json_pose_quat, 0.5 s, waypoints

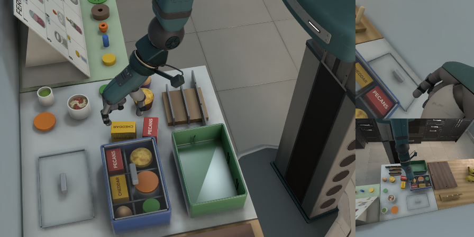R 563 23 161, 1 1 -100, 100 0 1, 39, tips 15 10 124, 15 84 125, 6 44 75. Camera 725 746 1076, -24 -57 -78, -93 38 0
{"arm": {"position": [0.563, 0.023, 0.161], "rotation": [0.000, -0.706, -0.708, -0.006], "gripper": 0.039, "thumb": [0.015, 0.010, 0.124], "index": [0.015, 0.084, 0.125], "middle": [0.006, 0.044, 0.075]}}

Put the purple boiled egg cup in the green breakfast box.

{"arm": {"position": [0.475, -0.134, 0.101], "rotation": [-0.116, -0.807, -0.574, -0.076], "thumb": [0.015, 0.009, 0.124]}}
